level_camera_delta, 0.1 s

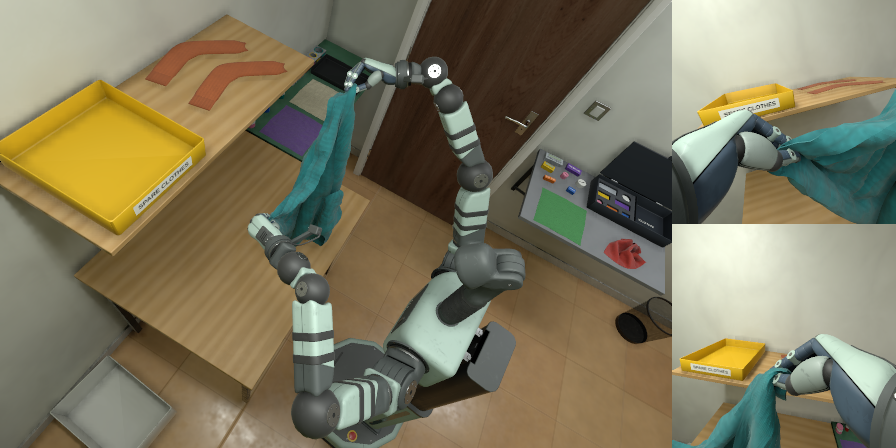R 154 600 764, -67 61 -43, -70 -32 63, 0, tips 12 33 105, 18 41 105, 4 41 105, -10 39 102. L -5 825 512, 9 70 71, 89 27 -38, 0, tips 12 -31 105, 18 -43 106, 2 -41 106, -11 -38 103. Base. Camera 1429, 17 83 53, 98 -20 0

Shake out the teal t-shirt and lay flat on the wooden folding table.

R509509517511507502500t506536479i496478488m500490494r500500500 L488465489494494514500t505462478i497524487m503512493r500499500
